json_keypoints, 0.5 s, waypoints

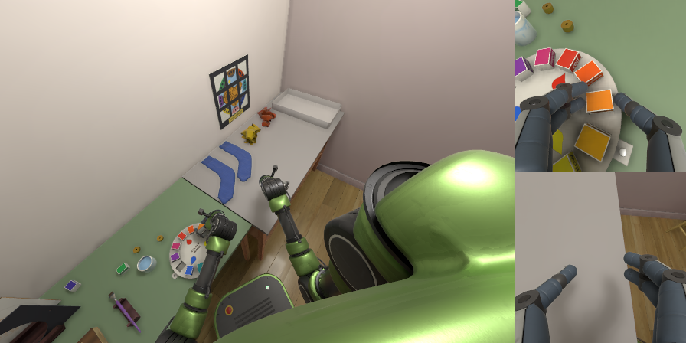R 502 -349 881, 25 -66 -71, -83 -53 19, 60, tips 0 -39 146, 12 38 147, -12 38 147. L 476 78 818, 33 63 -71, 76 -62 -20, 35, tips 0 26 146, 12 -24 147, -12 -27 147. Base. Camera 100 -33 1610, 55 -27 -79, -43 -90 0
{"right": {"points": [471.4, -270.0, 965.6, 534.9, -328.3, 873.0, 469.0, -370.2, 888.5], "thumb": [0.0, -38.9, 145.8], "index": [11.5, 37.5, 146.6], "middle": [-11.5, 38.1, 146.7]}, "left": {"points": [437.0, 2.9, 902.3, 496.8, 61.5, 812.1, 455.5, 95.3, 823.1], "thumb": [0.0, 26.3, 145.7], "index": [11.5, -24.0, 146.8], "middle": [-11.5, -26.6, 147.2]}, "base": [0.0, 0.0, 0.000]}

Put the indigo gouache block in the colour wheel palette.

{"right": {"points": [471.4, -270.1, 965.6, 534.8, -328.4, 873.1, 469.0, -370.2, 888.5], "thumb": [0.0, -39.1, 145.9], "index": [11.5, 37.2, 146.0], "middle": [-11.5, 38.4, 147.1]}, "left": {"points": [436.8, 3.6, 902.2, 506.7, 53.6, 809.4, 445.9, 103.6, 825.2], "thumb": [0.0, 39.3, 145.7], "index": [11.5, -38.0, 146.8], "middle": [-11.5, -38.6, 147.2]}, "base": [-0.1, 0.4, 0.000]}
